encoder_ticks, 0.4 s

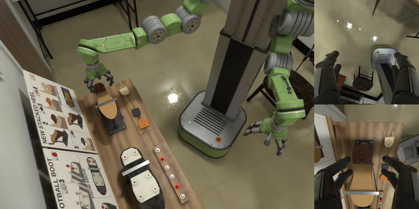R joints 28 27 52 21 137 125 -47, 577 -457 956, 1 0 -100, -91 41 -1, 74, tips 19 -45 146, 18 45 146, -18 45 146, -18 -45 147. L joints 22 -40 96 60 67 -156 135, 399 325 987, 0 0 -100, 0 -100 0, 126, tips 18 74 147, 18 -74 147, -18 -74 147, -18 74 147. Torso joints 746. Base. Camera 971 230 1922, -41 -34 -85, -60 80 -3
2363,2358,2643,2289,3602,3467,1511,74,19,-45,146,18,45,146,-18,45,146,-18,-45,147,2299,1592,3137,2735,2813,269,3585,126,18,74,147,18,-74,147,-18,-74,147,-18,74,147,746,0,0,2048

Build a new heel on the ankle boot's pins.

2287,2115,2908,2354,3498,3621,1491,74,19,-45,146,18,45,146,-18,45,146,-18,-46,147,2299,1592,3137,2734,2813,269,3585,126,18,74,147,18,-74,147,-18,-74,147,-18,74,147,746,0,0,2048
